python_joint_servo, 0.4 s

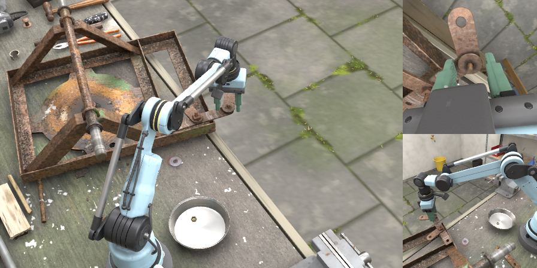R joints -35 49 110 0 90 -17, 430 295 74, 0 0 -100, 79 -62 0, 46. Camera -148 -683 1299, 29 58 -76, 86 -50 -6
arm.servo_j([-0.603, 0.847, 1.927, -0.003, 1.570, -0.304])
arm.gripper.move(0.046)

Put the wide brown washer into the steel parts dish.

arm.servo_j([-0.603, 0.847, 1.926, -0.003, 1.571, -0.304])
arm.gripper.move(0.006)
